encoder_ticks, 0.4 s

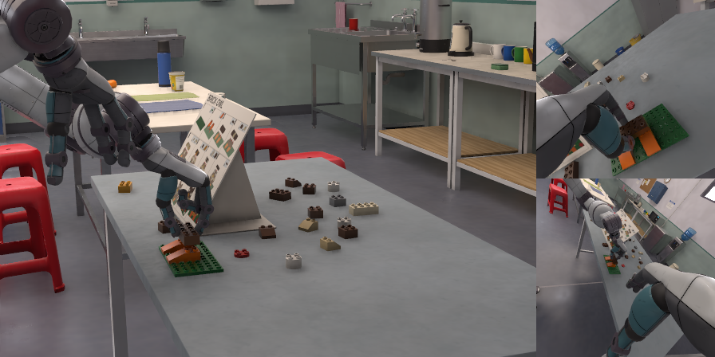R joints -16 58 61 123 -78 90 142, 386 -540 294, 1 0 -100, 66 75 0, 119, tips 21 -14 152, 30 130 154, 6 130 155. L joints 73 18 -77 111 18 -97 79, 604 -133 66, 0 0 -100, -100 0 0, 12, tips 22 -36 153, 23 -81 154, 9 -56 79. Torso joints 494. Base. Camera 296 -1836 554, 26 94 -22, 96 -28 -2
1863,2709,2746,3443,1160,3071,3666,119,21,-14,152,30,130,154,6,130,155,2873,2247,1172,3311,2255,947,2950,12,22,-36,153,23,-81,154,9,-56,79,494,0,0,2048

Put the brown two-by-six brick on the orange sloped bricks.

1863,2708,2746,3443,1161,3071,3666,119,21,-14,152,30,130,154,6,130,155,2872,2248,1171,3311,2253,949,2949,0,25,-58,146,27,-59,147,9,-55,79,494,0,0,2048
